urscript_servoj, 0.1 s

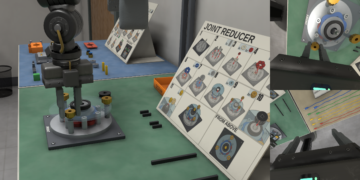R joints 143 33 -131 90 -84 42 134, 517 -350 370, 0 0 -100, 0 -100 0, 110. L joints 110 7 -124 116 -54 6 -61, 435 89 80, 0 0 -100, 97 26 0, 26. Torso joints 747. Base. Camera 481 -652 398, 14 93 -34, 99 -15 1
servoj([2.4915, 0.5682, -2.2893, 1.5764, -1.4633, 0.7351, 2.3370]) # right
rq_move(0) # right
servoj([1.9262, 0.1291, -2.1586, 2.0216, -0.9439, 0.1042, -1.0648]) # left
rq_move(194) # left
set_torso([0.747])
set_base([0.000, 0.000, 0.0000])

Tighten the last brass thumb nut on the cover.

servoj([2.4934, 0.5666, -2.2909, 1.5725, -1.4658, 0.7382, 2.3323]) # right
servoj([1.9589, 0.1078, -2.2025, 2.0264, -0.8916, 0.1146, -1.5647]) # left
rq_move(255) # left
set_torso([0.746])
set_base([0.000, 0.000, 0.0001])
